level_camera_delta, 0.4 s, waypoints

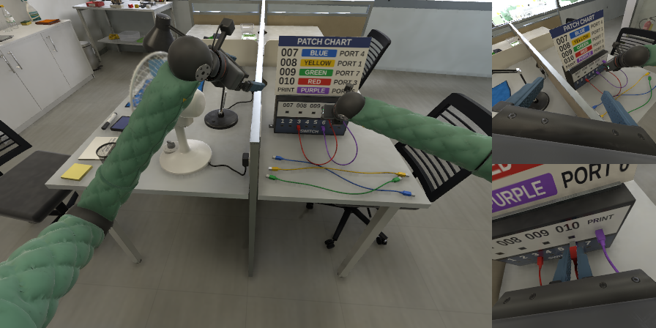R 340 500 803, 5 65 76, 100 1 -7, 13. L -1 250 628, 53 42 74, 65 36 -67, 110. Base. Camera 626, 0 69 72, 100 0 0

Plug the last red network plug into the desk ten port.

R501501501500500500487 L500500500 B500500500
